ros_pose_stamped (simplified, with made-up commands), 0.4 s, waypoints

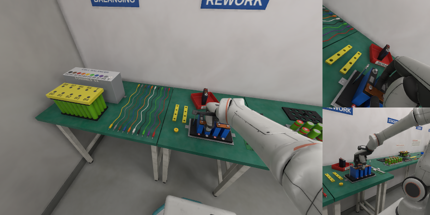R 522 33 89, 7 1 -100, 100 -4 7, 8, tips 24 45 155, 25 84 156, 9 64 89, -15 61 79, -31 59 72. Base. Camera 22 175 626, 72 16 -67, 22 -98 0
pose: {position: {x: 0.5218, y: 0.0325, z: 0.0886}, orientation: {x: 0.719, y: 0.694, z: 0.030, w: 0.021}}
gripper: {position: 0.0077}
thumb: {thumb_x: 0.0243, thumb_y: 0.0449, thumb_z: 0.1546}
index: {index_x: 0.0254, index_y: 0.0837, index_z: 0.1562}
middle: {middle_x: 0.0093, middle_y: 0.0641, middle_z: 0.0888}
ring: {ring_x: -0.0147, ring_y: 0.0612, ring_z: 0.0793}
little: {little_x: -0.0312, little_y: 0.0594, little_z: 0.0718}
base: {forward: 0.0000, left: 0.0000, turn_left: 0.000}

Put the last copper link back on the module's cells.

pose: {position: {x: 0.5219, y: 0.0327, z: 0.0889}, orientation: {x: 0.720, y: 0.694, z: 0.023, w: 0.024}}
gripper: {position: 0.0152}
thumb: {thumb_x: 0.0242, thumb_y: 0.0387, thumb_z: 0.1546}
index: {index_x: 0.0244, index_y: 0.0912, index_z: 0.1565}
middle: {middle_x: 0.0093, middle_y: 0.0631, middle_z: 0.0923}
ring: {ring_x: -0.0148, ring_y: 0.0610, ring_z: 0.0801}
little: {little_x: -0.0301, little_y: 0.0583, little_z: 0.0732}
base: {forward: 0.0000, left: -0.0001, turn_left: 0.000}
